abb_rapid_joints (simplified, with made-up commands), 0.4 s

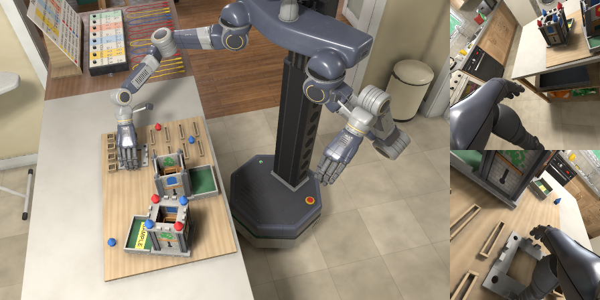R joints 48 77 -97 59 113 -52 -56, 599 -256 30, 0 0 -100, 57 82 0, 96, tips 15 -30 112, 21 122 114, 4 122 114, -12 123 111, -29 119 90. L joints -78 -66 147 121 90 -113 5, 275 410 279, 0 0 -100, -100 0 0, 96, tips 15 12 123, 21 -106 124, 4 -106 125, -13 -107 122, -28 -104 102. Torso joints 544. Base. Camera 970 745 1219, -41 -49 -77, -74 67 -3
T_ROB_R: MoveAbsJ [48.0,77.3,-97.3,59.0,113.4,-52.3,-56.0], v10, fine, tool0;
T_ROB_R: g_MoveTo 96.0;
T_ROB_R: Set_thumb [15.2,-30.0,112.2];
T_ROB_R: Set_index [20.8,122.1,113.5];
T_ROB_R: Set_middle [3.9,122.3,114.4];
T_ROB_R: Set_ring [-12.4,123.4,111.2];
T_ROB_R: Set_little [-29.0,118.8,90.4];
T_ROB_L: MoveAbsJ [-77.6,-66.4,146.9,121.1,90.1,-113.0,5.1], v10, fine, tool0;
T_ROB_L: g_MoveTo 96.0;
T_ROB_L: Set_thumb [15.0,12.0,123.1];
T_ROB_L: Set_index [21.1,-105.7,124.2];
T_ROB_L: Set_middle [4.0,-106.2,125.3];
T_ROB_L: Set_ring [-12.5,-106.9,121.5];
T_ROB_L: Set_little [-28.2,-104.4,102.2];
Set_torso [544.0];
Set_base [0.0,0.0,0.0];

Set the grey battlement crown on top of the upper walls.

T_ROB_R: MoveAbsJ [47.8,77.0,-97.2,58.5,113.4,-52.4,-56.4], v10, fine, tool0;
T_ROB_R: Set_thumb [15.2,-27.9,112.9];
T_ROB_R: Set_index [20.8,121.2,113.7];
T_ROB_R: Set_middle [3.8,122.1,114.8];
T_ROB_R: Set_ring [-12.4,120.3,113.3];
T_ROB_R: Set_little [-28.5,116.6,93.2];
Set_base [0.0,-0.1,0.0];
